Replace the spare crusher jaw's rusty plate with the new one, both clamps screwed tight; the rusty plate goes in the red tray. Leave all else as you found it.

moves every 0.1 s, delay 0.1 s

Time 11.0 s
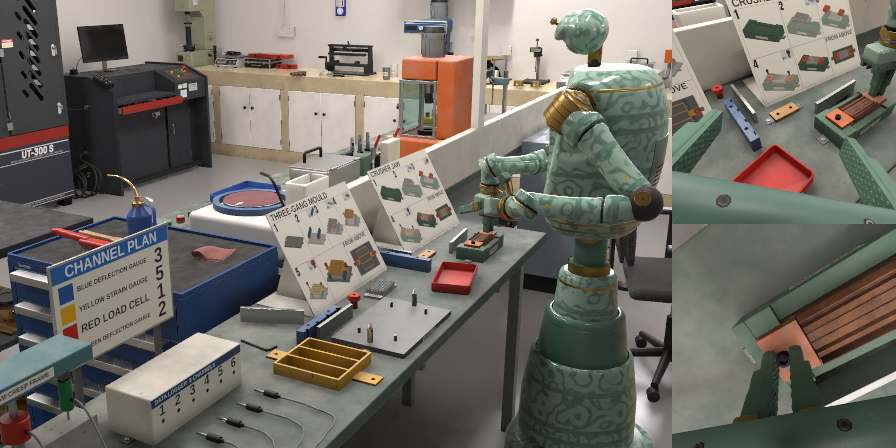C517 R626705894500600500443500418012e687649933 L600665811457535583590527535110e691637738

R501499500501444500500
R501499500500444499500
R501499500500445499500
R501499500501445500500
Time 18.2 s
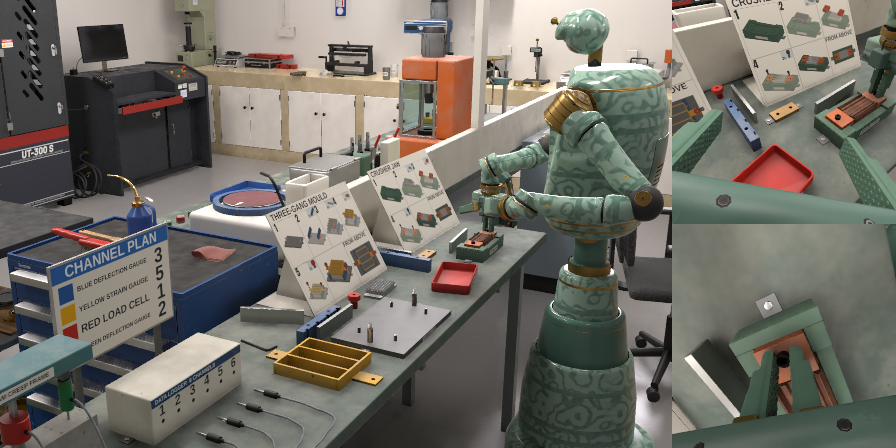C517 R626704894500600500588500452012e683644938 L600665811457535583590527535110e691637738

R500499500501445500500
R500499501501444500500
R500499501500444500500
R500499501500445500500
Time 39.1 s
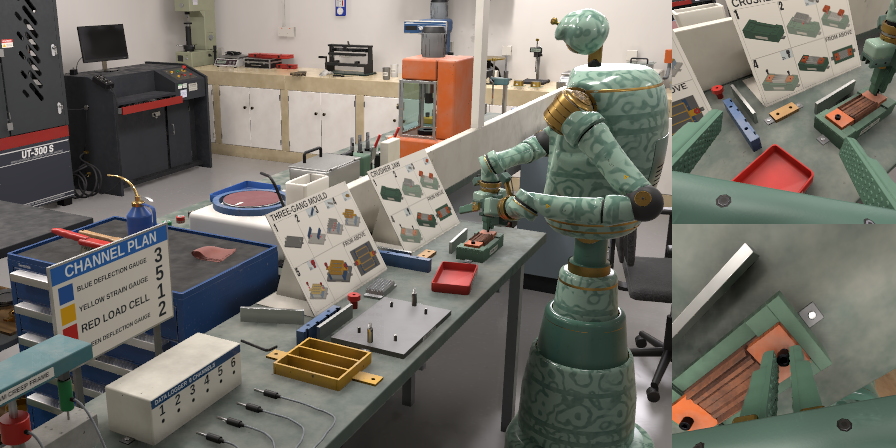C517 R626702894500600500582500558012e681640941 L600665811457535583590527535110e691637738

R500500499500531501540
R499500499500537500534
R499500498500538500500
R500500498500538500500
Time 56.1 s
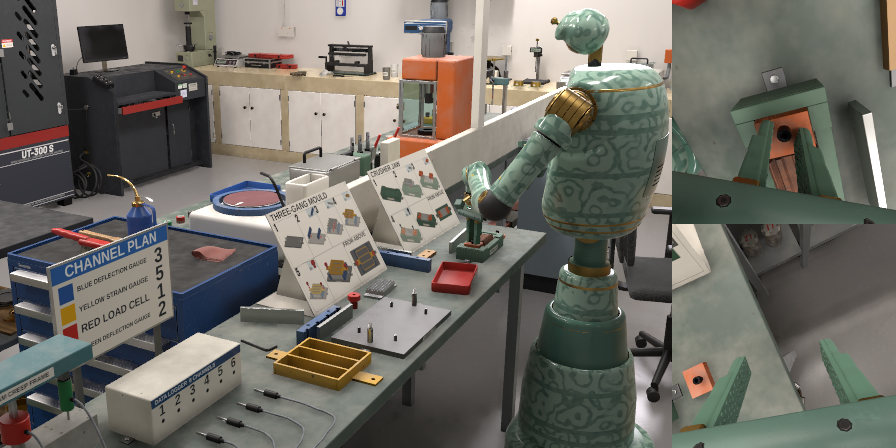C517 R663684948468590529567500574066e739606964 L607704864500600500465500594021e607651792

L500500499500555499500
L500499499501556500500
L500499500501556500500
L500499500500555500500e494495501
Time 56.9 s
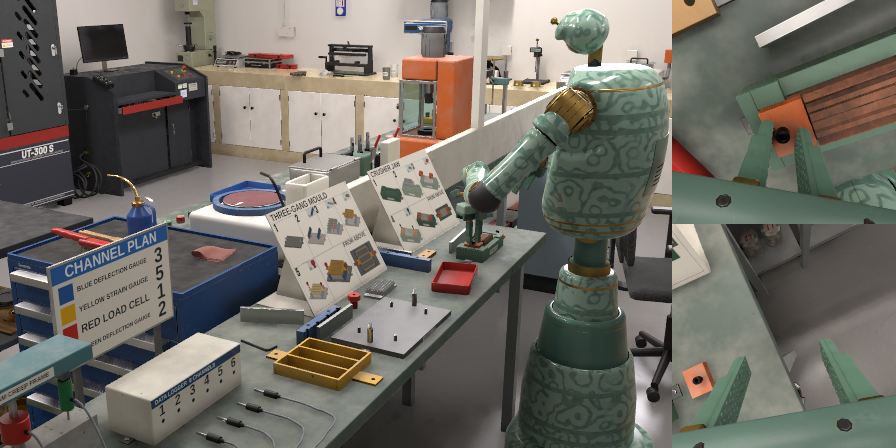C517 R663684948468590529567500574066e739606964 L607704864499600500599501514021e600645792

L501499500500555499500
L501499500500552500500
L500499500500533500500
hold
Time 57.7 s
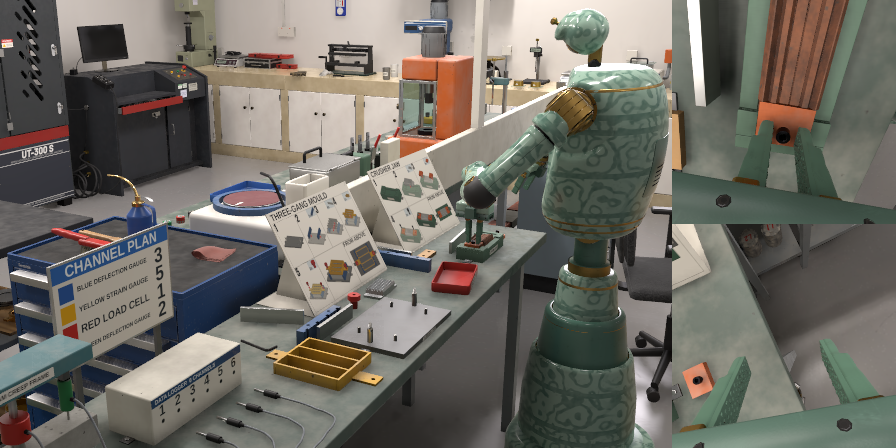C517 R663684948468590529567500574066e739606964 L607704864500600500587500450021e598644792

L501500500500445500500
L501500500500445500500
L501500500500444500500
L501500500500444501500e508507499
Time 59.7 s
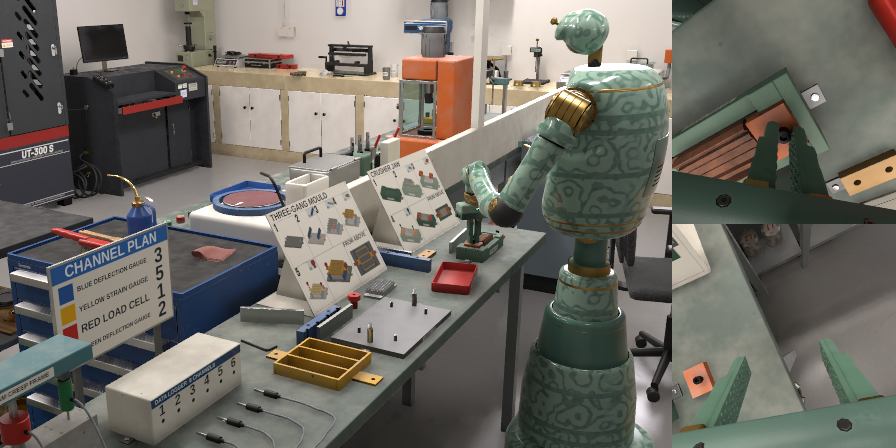C517 R663684948468590529567500574066e739606964 L607704863500600499413500451012e620659793

L500499502500444500500
L500498502500445500500
L500498502501445501500
L499498502501444501500
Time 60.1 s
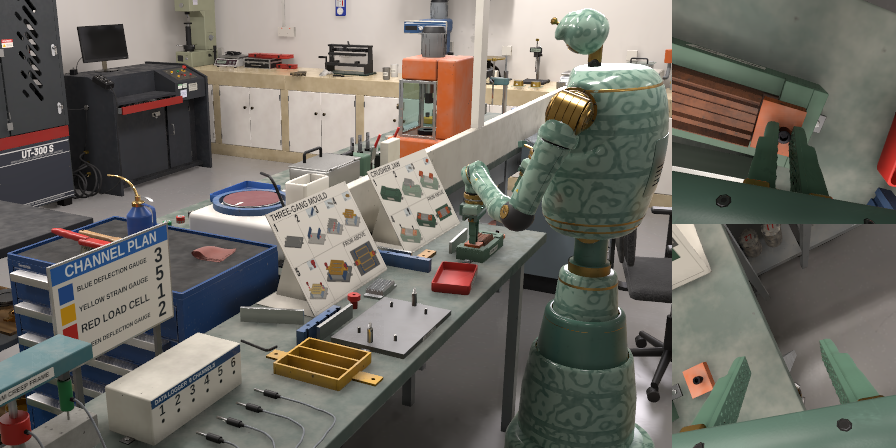C517 R663684948468590529567500574066e739606964 L607704863501600499477499403012e629662796

L499498502501444501500
L499498502501448501500
L499498502500468500500
L499498502500488500500
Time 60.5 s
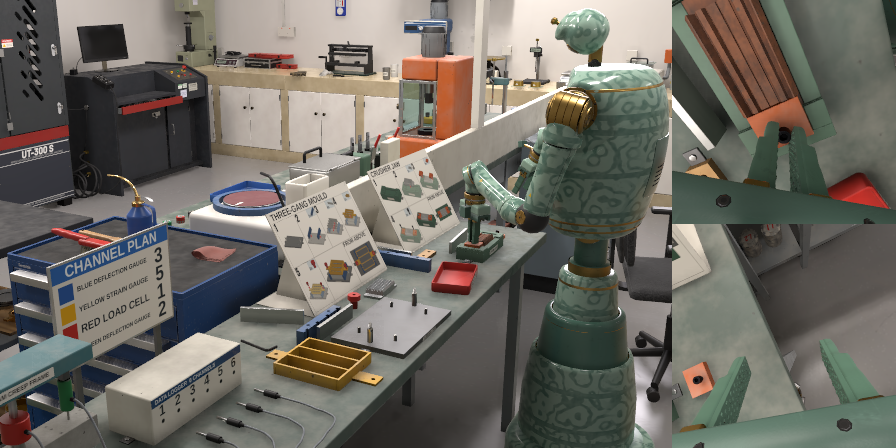C517 R663684948468590529567500574066e739606964 L607704863500600499554499416012e640664801

hold
hold
L499498502501524500510e484498491
L499498502501548500500
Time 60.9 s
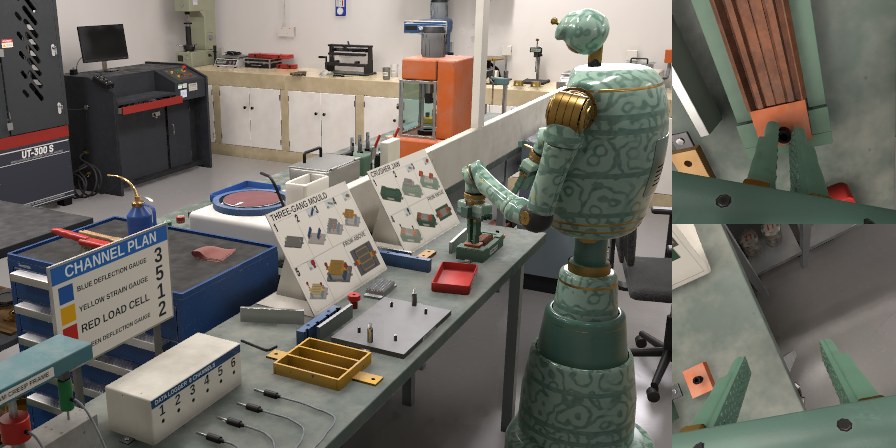C517 R663684948468590529567500574066e739606964 L607704863500600499553499415012e638664800

L500499501501556500500
L500500499501557500500
L500500499500557500500
L500500499500556500500
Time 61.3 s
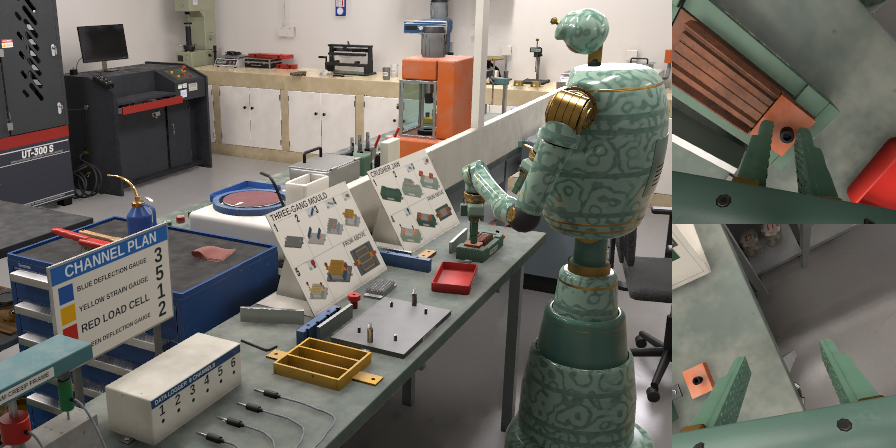C517 R663684948468590529567500574066e739606964 L607703864500600500473500404022e626661795

L500500500500555499500
L500500500500555499500
L500500499500556500500
L500499499500556500500
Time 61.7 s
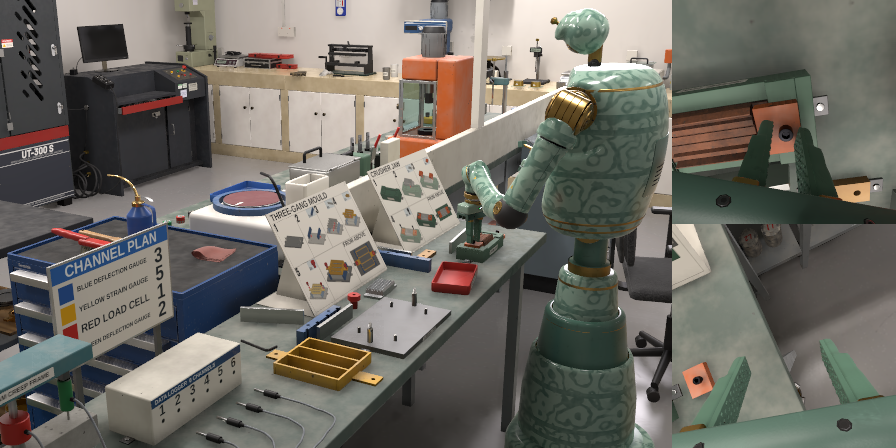C517 R663684948468590528567500574066e739606964 L607704864500600500410500455022e617657793

L501499500500555499500
L501500500500555499500
L500500499500556500500
L500499500500556500500e490494499
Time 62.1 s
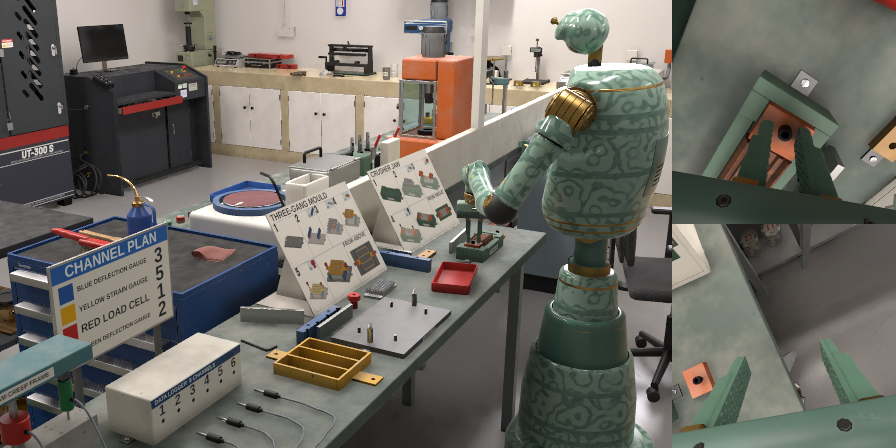C517 R663684948468590529567500574066e739606964 L607703864500600500407500537022e611653792

L500500500500555500500
L500500500500555500500
L500500499500556500500
L500499499500556499500e493494499
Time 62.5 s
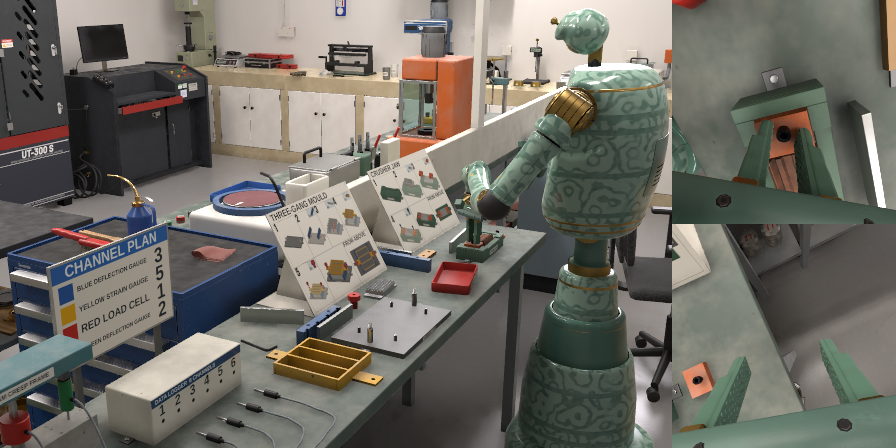C517 R663684948468590529567500574066e739606964 L607703864500600500465500594022e606650792

L500499500500555499500
L500500500501555500500
L500500500501556500500
L500499500500556500500
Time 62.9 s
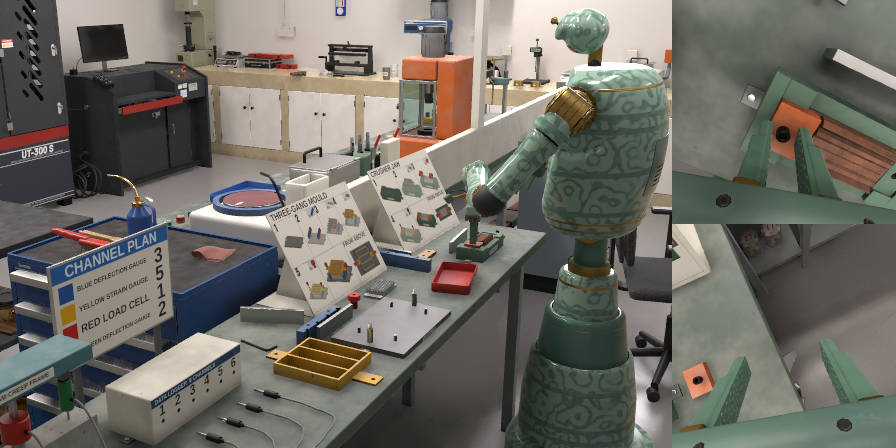C517 R663684948468590529567500574066e739605964 L607703864500600500546500589022e603648792

L500500499500555500500e495496500
L501500499500555499500
L501500500500555499500
L500499500500556500500
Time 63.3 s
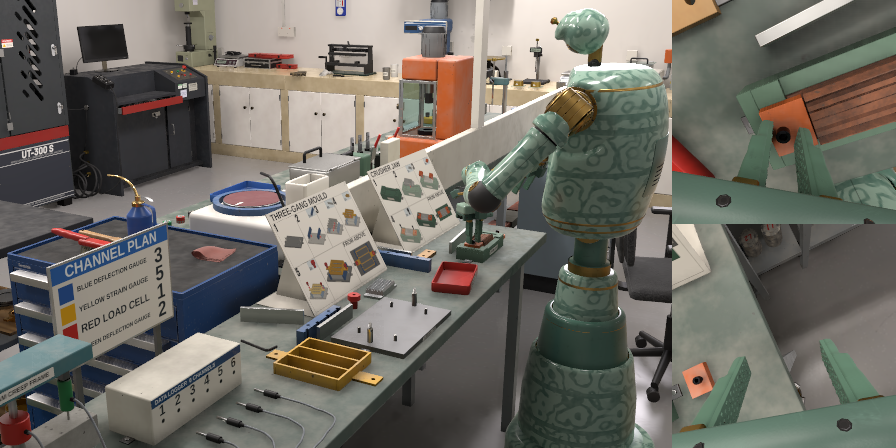C517 R663684948468590528567500574066e739606964 L607703864500600500597500525022e600645792

L500499500501556500500e495496500
L500499500501552500500
L500500499500532500500
hold
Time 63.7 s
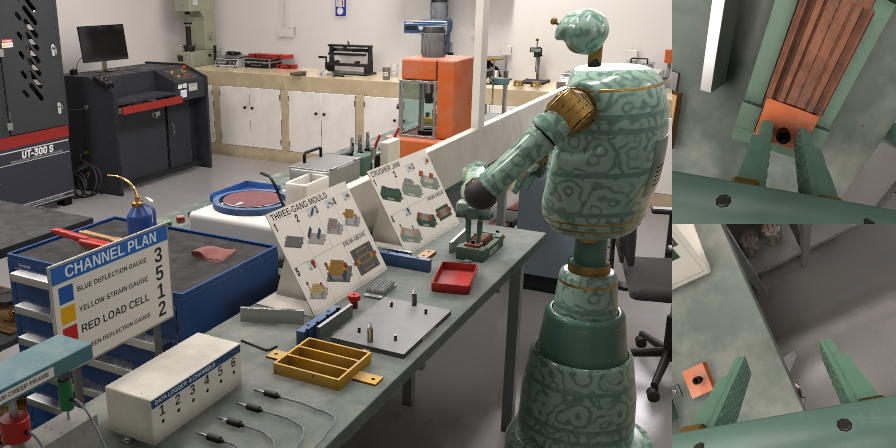C517 R663684948468590529567500574066e739606964 L607703864500600500585500448022e598643792

L500500500500501500500
hold
L500500500500496500478
L500499500500477500500
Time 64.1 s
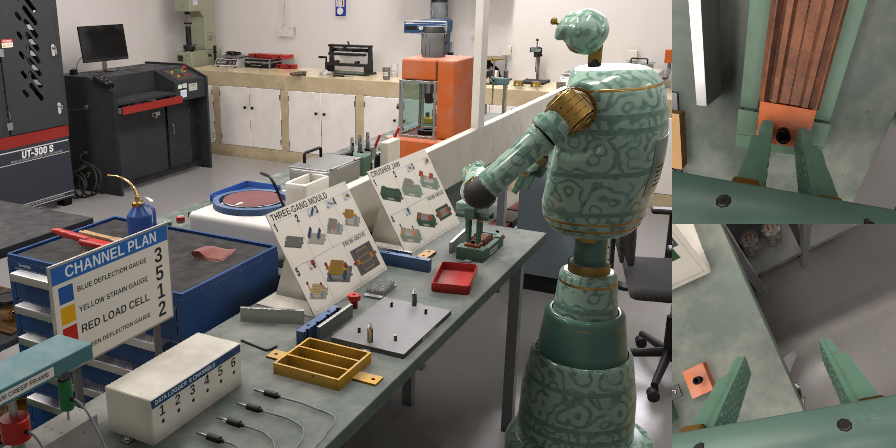C517 R663684948468590529567500574066e739606964 L607703864500600500585500448020e598643792

L501499500500456500500
L501499500500446500500e507506499
L501499500500445500500
L501499500500444500500
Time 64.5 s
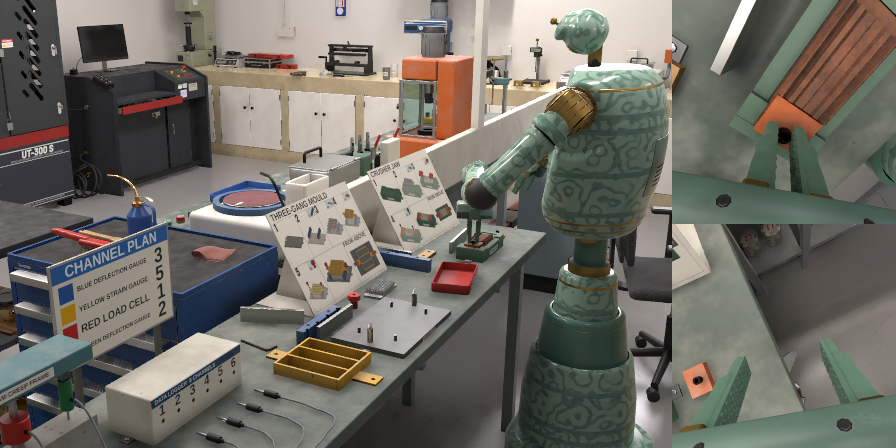C517 R663684948468590529567500574066e739605964 L607703864500600500600500509012e600645792

L501499500500444500500
L501499500500445500500e508507499
L501499500500445500500
L501499500500445500500
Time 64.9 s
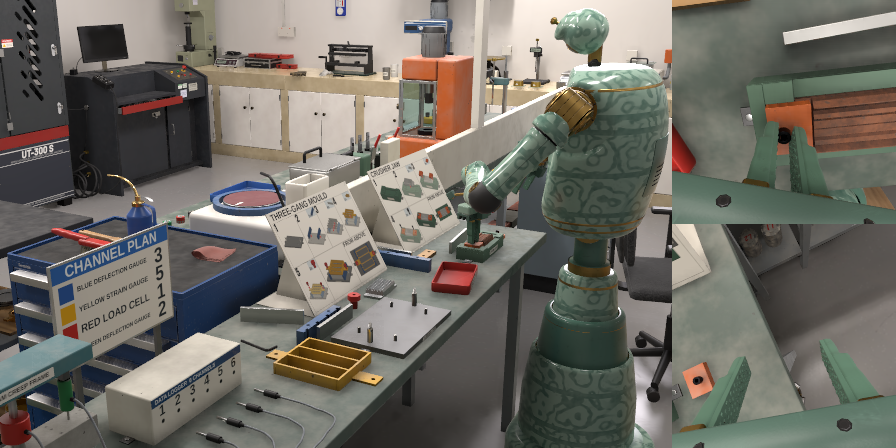C517 R663684948468591528567500574066e739605964 L607703864500600500560500580012e603648791

L501499500500444500500
L501499500500444500500
L501499501500445500500e510508501
L501499501500445500500
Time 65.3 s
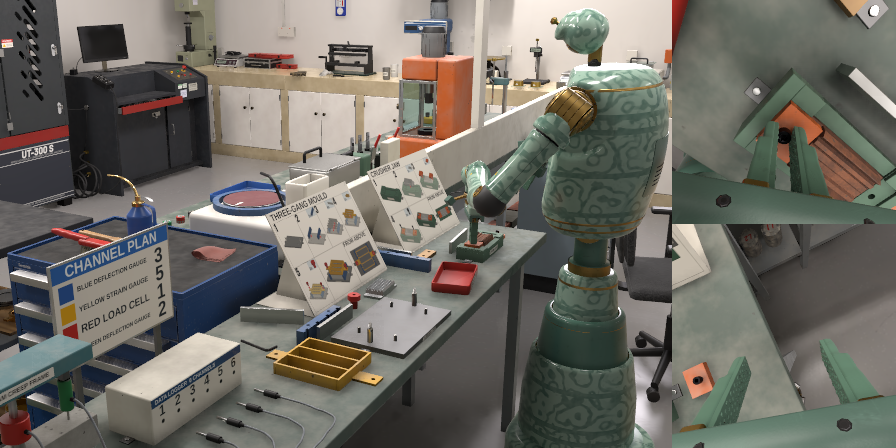C517 R663684948468591528567500574066e739606964 L607703864500600500480500598012e607651791

L501499501500444500500
L501499501500444500500
L501499501500445500500
L501499501501445500500e514509502
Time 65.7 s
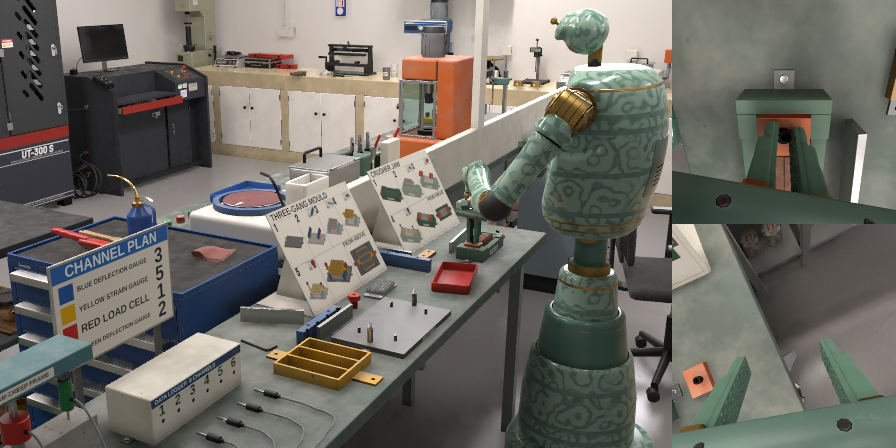C517 R663684948468590529567500574066e739606964 L607703863500600499414500551012e610653792

L501499502501444500500
L501498502500444500500
L500498502500445500500
L500498502501445500500
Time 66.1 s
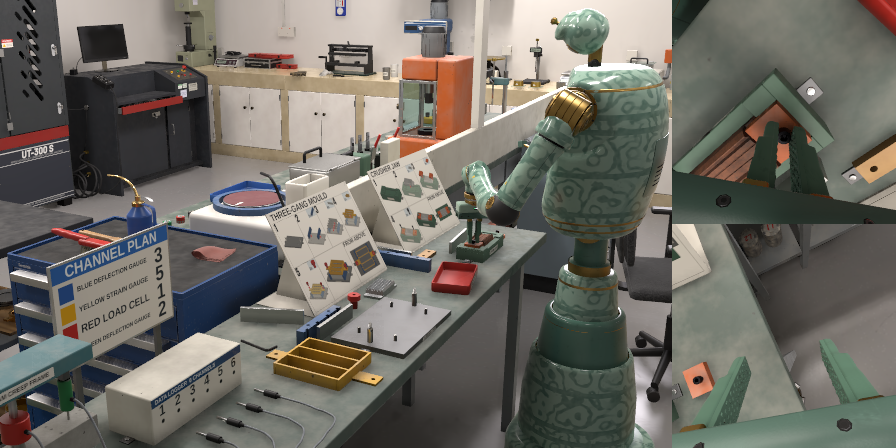C517 R663684948468590529567500574066e739606964 L607703863500600499405500470012e617657793

L500498502501444501500
L500498502501444501500e521509506
L500498502501445500500
L500498502501445500500
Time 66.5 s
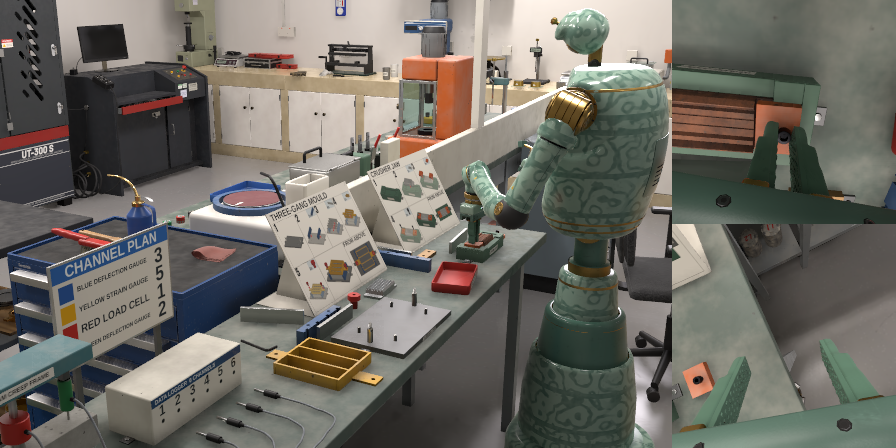C517 R663684948468590529567500574066e739605964 L607704863500600499468500405012e625661795

L499498502501444501500
L499498502501444501500
L499498502501448500500
L499498502500468500500
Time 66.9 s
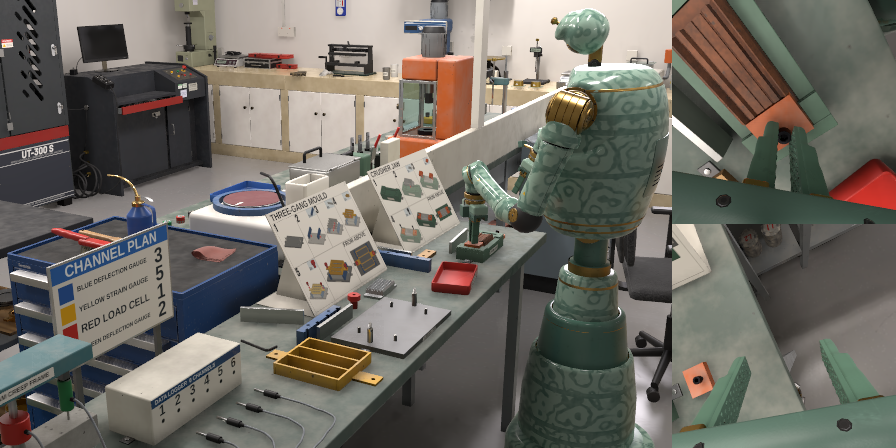C517 R663684948468590529567500574066e739606964 L607704863500600500539500408012e636663799

L499498501500489501500
hold
L499498501501500500500
hold
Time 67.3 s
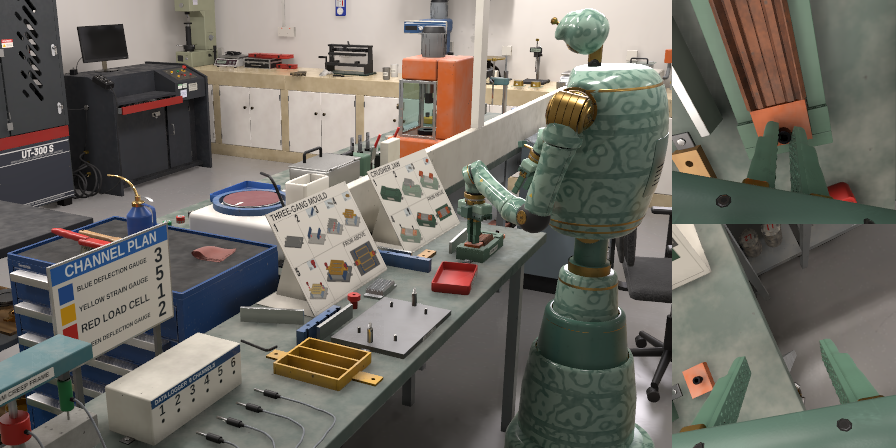C517 R663684948468590529567500574066e739606964 L607704863500600499556499417012e638664800

hold
L499498502500524501510
L500498502501547501509e473495488
L499499501501556500500
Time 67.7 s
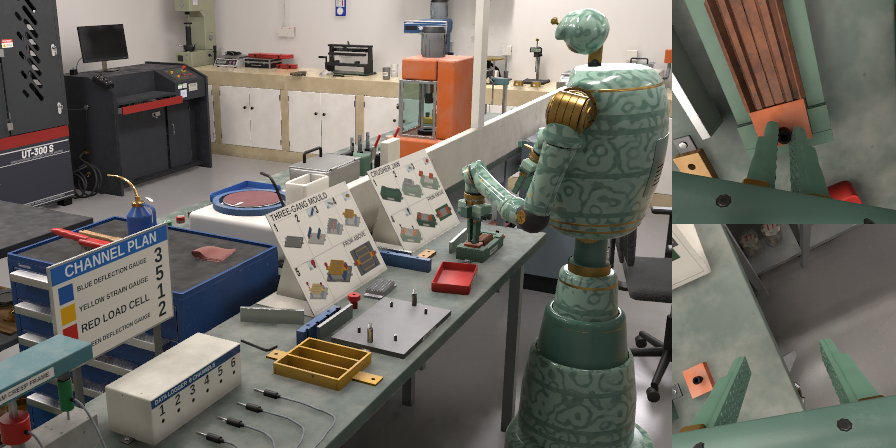C517 R663684948468590529567500574066e739605964 L607703864500600500526500403021e633663798

L500500499500557500500
L500500499500557500500
L500500499500556500500
L500500499500555499500
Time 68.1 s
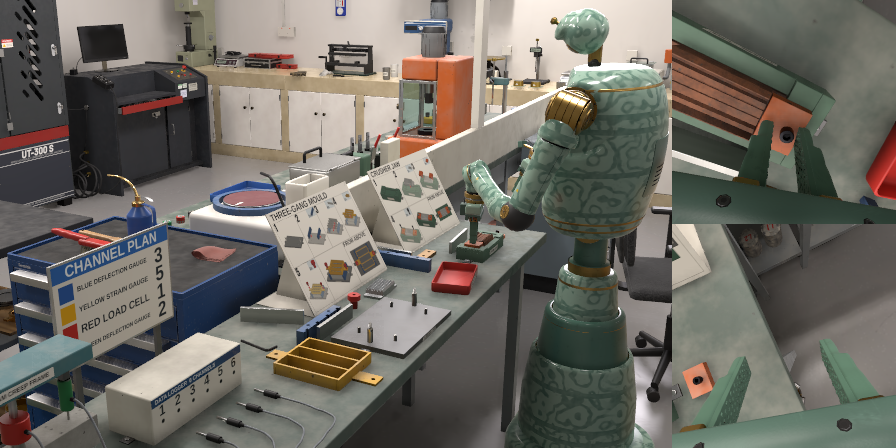C517 R663684948468590529567500574066e739606964 L607703864499600500454500411021e622659794

L500500499500555499500
L500500499500556500500
L501499500500556500500
L500499500500556500500
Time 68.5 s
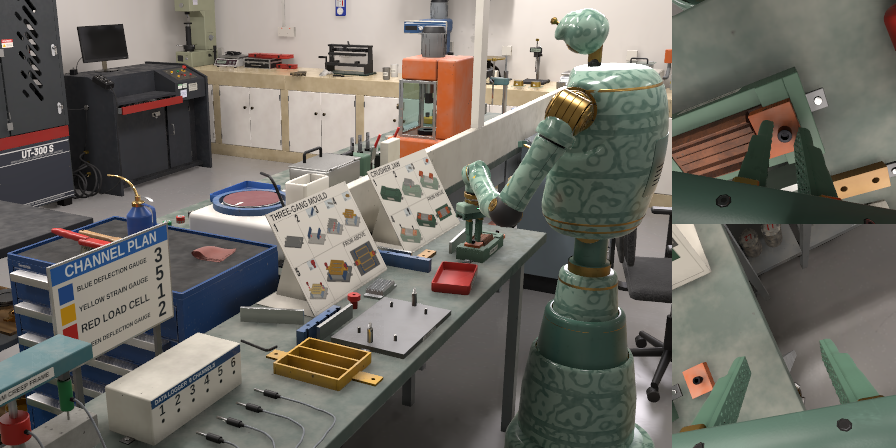C517 R663684948468590529567500574066e739606964 L607703864500600500403500475021e614655792

L500500499500555500500e489494499
L500500500500555500500
L500500500500555500500
L500500500500556500500
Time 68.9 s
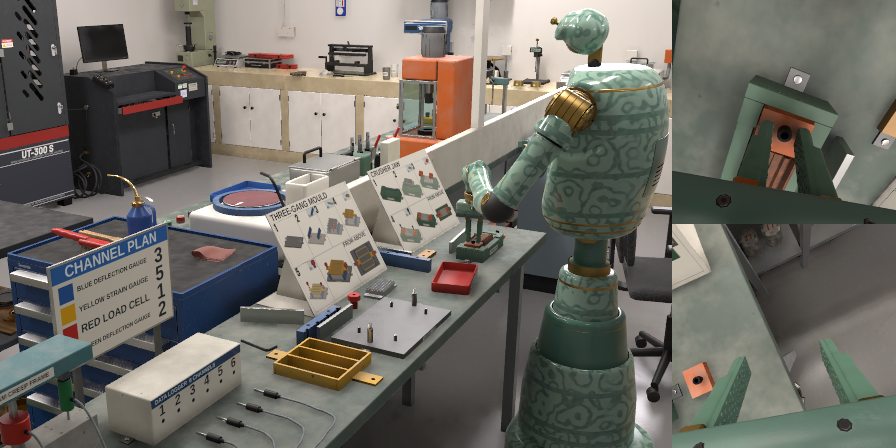C517 R663684948468590529567500574066e739606964 L607703864500600500417500555021e609652791

L501500499500556500500e492494500
L500499499500555500500
L500499500500555500500
L500499500500556500500e493495500
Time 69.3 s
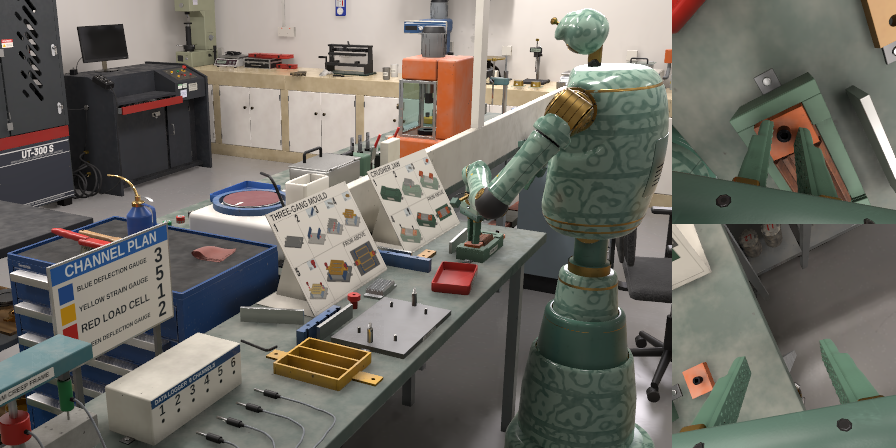C517 R663684948468590529567500574066e739606964 L607703864500600500485500599021e605649791

L501500500500556499500
L500500500500555499500
L500500499500555500500
L500499499501556500500
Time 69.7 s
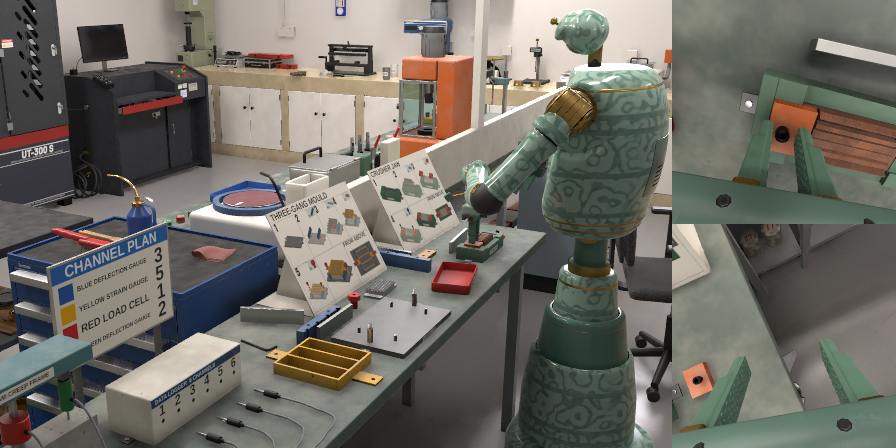C517 R663684948468590529567500574066e739606964 L607703864500600500563500577021e602647792

L500499499500556500500e496496499
L500500500500555500500
L501500500500555500500
L500500500500556500500
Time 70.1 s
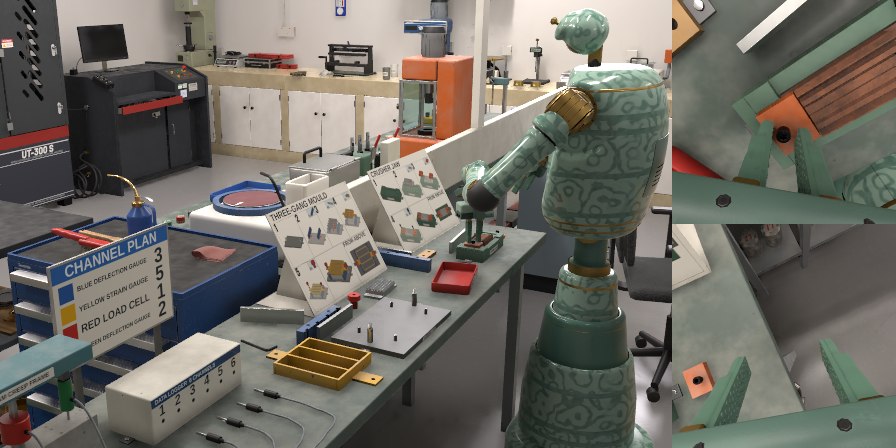C517 R663684948468590529567500574066e739606964 L607703864500600500600500494021e599645792

L500499500500552499500
L500500499500532499500
L500499500500511500500
L500499500500502500500
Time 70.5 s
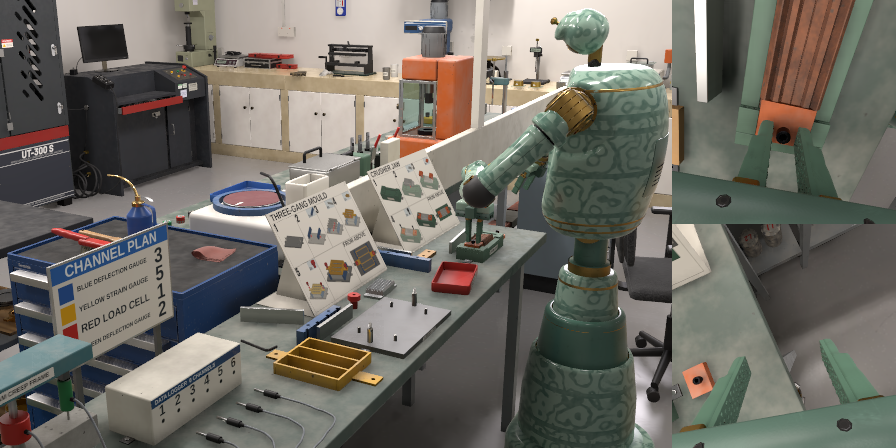C517 R663684948468590529567500574066e739606964 L607703864500600500585500447021e598643792

hold
hold
L500500499500476500479e505505498
L500500499500453500500
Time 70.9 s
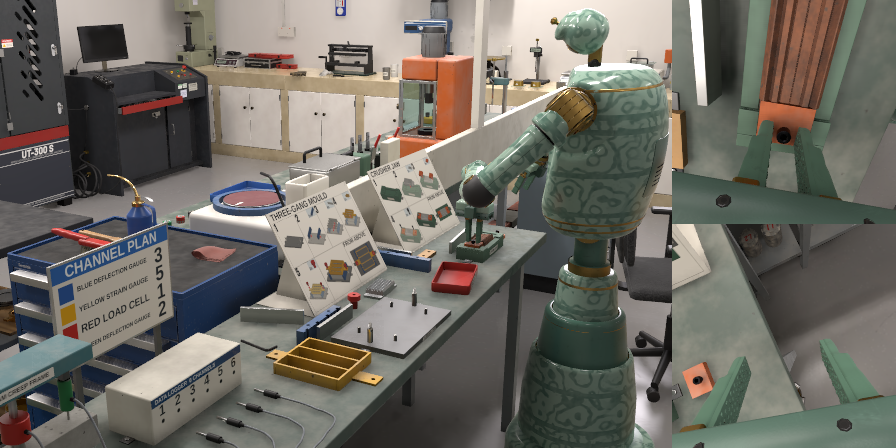C517 R663684948468590528567500574066e739606964 L607703864500600500587500450019e598643792

L501500500500445500500
L501500500500445500500
L501500500500444500500
L501500500500444501500e508507500
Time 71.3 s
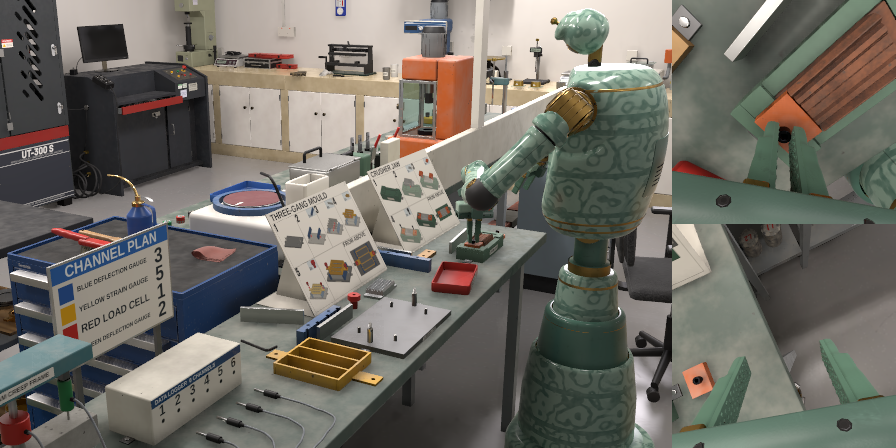C517 R663684948468591529567500574066e739606964 L607703864500600500596500530012e600645792

L501500500500444500500
L501500500500445500500
L501500500500445500500
L501500500500445500500e509508500
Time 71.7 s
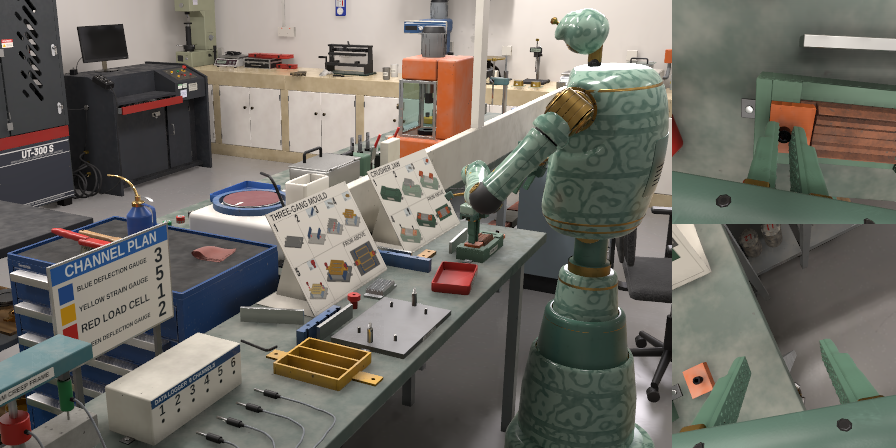C517 R663684948468590529567500574066e739606964 L607703864500600500542500591012e603648791

L501500500500444500500
L501500501500444500500
L501500501500445500500
L501499501500445500500
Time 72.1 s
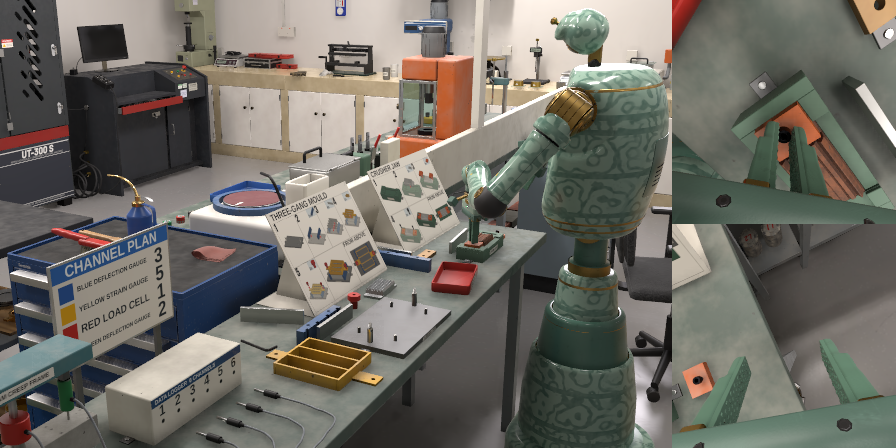C517 R663684948468590529567500574066e739606964 L607703864500600500460500592012e607651791

L501499501500444500500e511508501
L501499501501444500500
L501499501501445500500
L501499501501445499500
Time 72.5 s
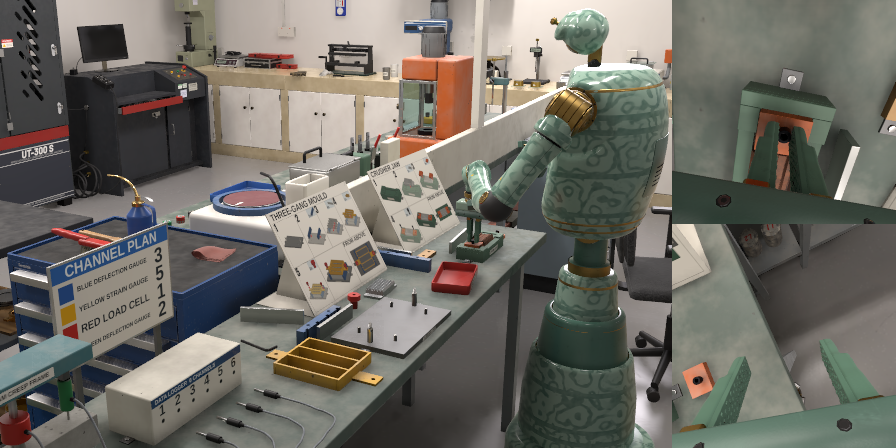C517 R663684948468590529567500574066e739606964 L607703864499600500405499532012e611654792

L501499501500444499500e514508502
L501499501500444500500
L500499501501445500500
L500499501501445500500
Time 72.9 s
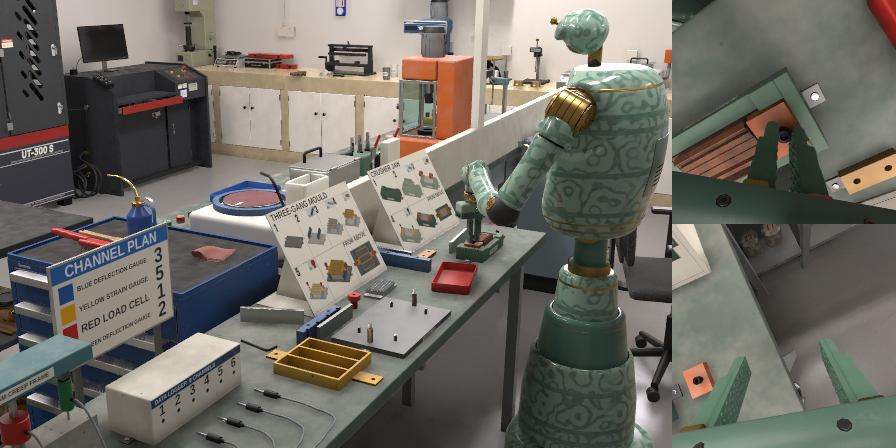C517 R663684948468590529567500574066e739606964 L607703863500600499413500451012e617657792

L500499501500444500500
L500499502500444500500e522509507
L500499502501444500500
L500499502501444501500
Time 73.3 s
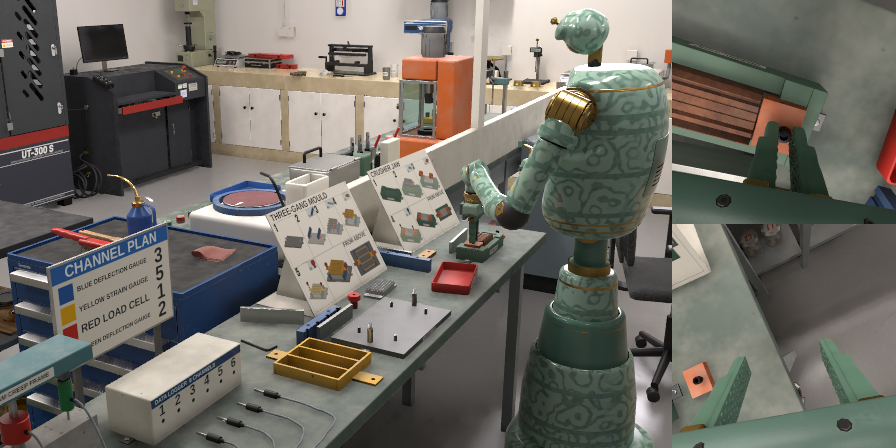C517 R663684948468590529567500574066e739606964 L607703863500600499478499402012e626661795

L500498502500445501500
L500498502501448500500
L500499502501467500500
hold
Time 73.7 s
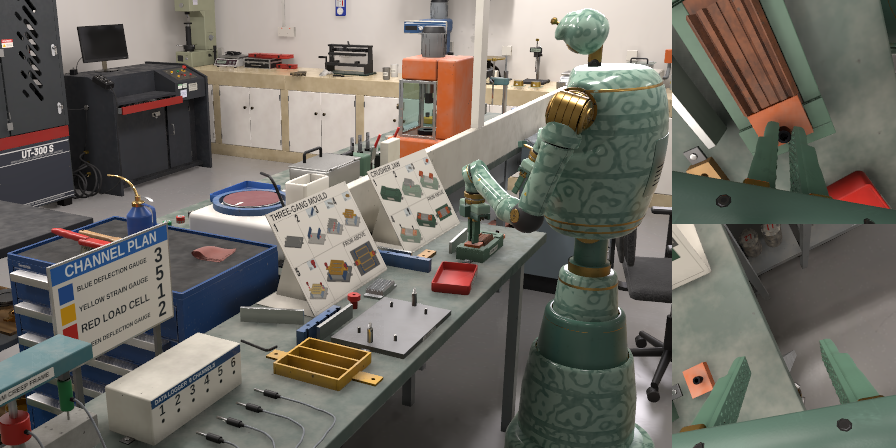C517 R663684948468590529567500574066e739606964 L607703863500600500552499415012e636663799

hold
hold
L500499502501524500510e485497493
L500499502501547500509
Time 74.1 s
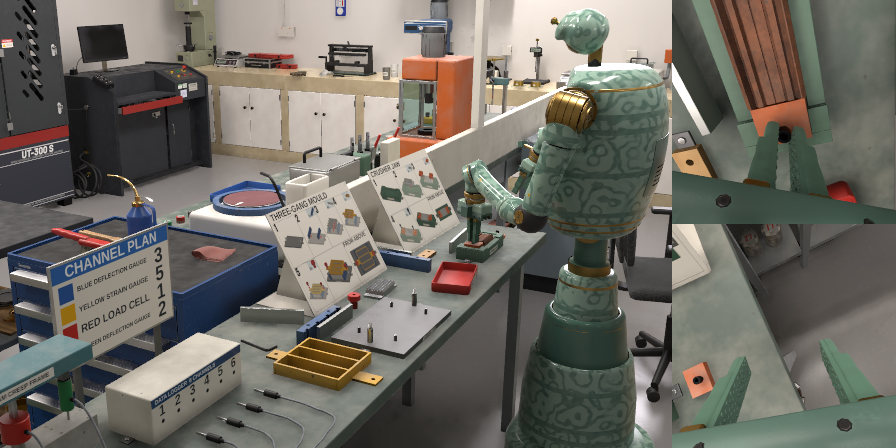C517 R663684948468590529567500574066e739606964 L607703863500600499552499415012e634663798

L499499500500556500500
L500500499500556500500
L500500499500556500500
L500500499500556499500
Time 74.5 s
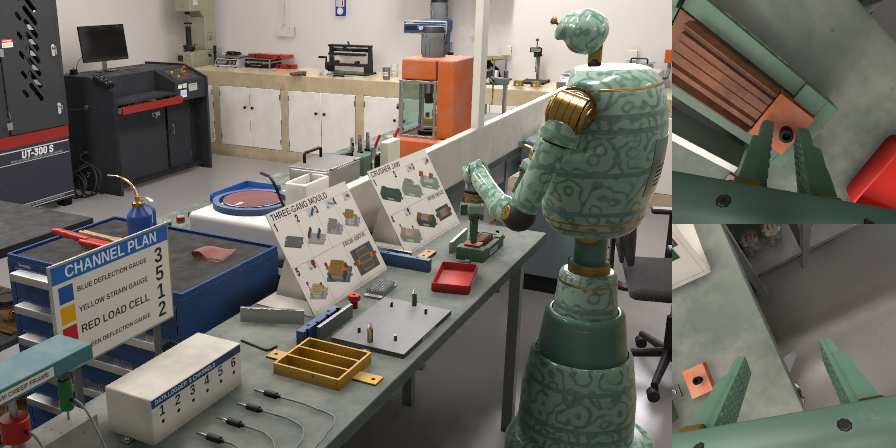C517 R663684948468590529567500574066e739606964 L607703864499600500463500407021e623660794

L500500499500555499500
L500500500500555500500
L500499500500556500500
L500499500500556499500
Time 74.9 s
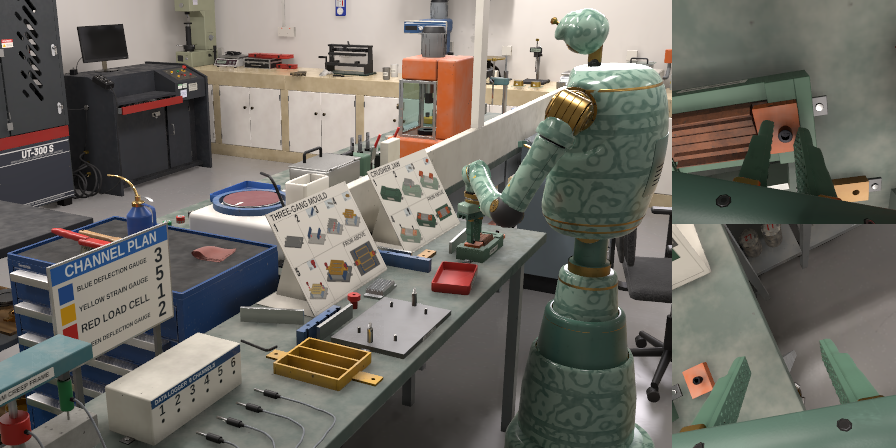C517 R663684948468590529567500574066e739606964 L607703864499600500410499456021e615656792

L501500500500555499500
L500500499500555500500
L500499499500555500500e491495499
L500499500500555500500
